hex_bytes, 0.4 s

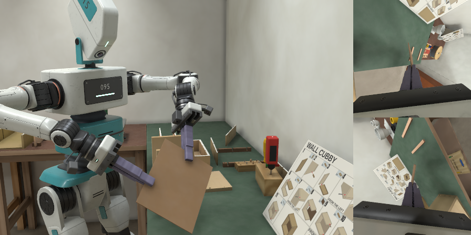R -83 361 912, 83 56 4, -46 64 62, 2. L 28 331 1025, 1 70 -72, 46 -64 -62, 2. Base. Camera 577, 0 20 98, 100 2 0

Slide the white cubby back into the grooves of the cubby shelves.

8068008087F880D800AFF800800800800800800FFF800800800
